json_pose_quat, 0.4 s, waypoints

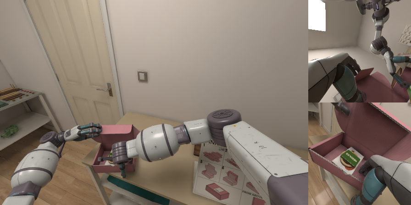R 600 99 831, -16 3 -99, 98 -9 -16, 82, tips 21 6 154, 30 109 154, 5 109 154. L 732 254 1003, 31 -89 -33, 31 42 -85, 64, tips 17 -13 153, 31 -97 154, 6 -98 154. Base. Camera 150 -13 1543, 85 -11 -52, -13 -99 0
{"right": {"position": [0.600, 0.099, 0.831], "rotation": [0.063, -0.738, -0.670, 0.048], "gripper": 0.082, "thumb": [0.021, 0.006, 0.154], "index": [0.030, 0.109, 0.154], "middle": [0.005, 0.109, 0.154]}, "left": {"position": [0.732, 0.254, 1.003], "rotation": [0.222, 0.045, 0.814, -0.535], "gripper": 0.064, "thumb": [0.017, -0.013, 0.153], "index": [0.031, -0.097, 0.154], "middle": [0.006, -0.098, 0.154]}, "base": [0.000, 0.000, 0.000]}

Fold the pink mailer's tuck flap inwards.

{"right": {"position": [0.598, 0.097, 0.818], "rotation": [0.075, -0.737, -0.668, 0.069], "gripper": 0.087, "index": [0.030, 0.116, 0.154], "middle": [0.005, 0.112, 0.155]}, "left": {"position": [0.731, 0.319, 1.018], "rotation": [0.142, -0.003, 0.838, -0.528], "gripper": 0.062, "thumb": [0.021, -0.015, 0.153], "index": [0.030, -0.096, 0.154], "middle": [0.006, -0.099, 0.155]}}
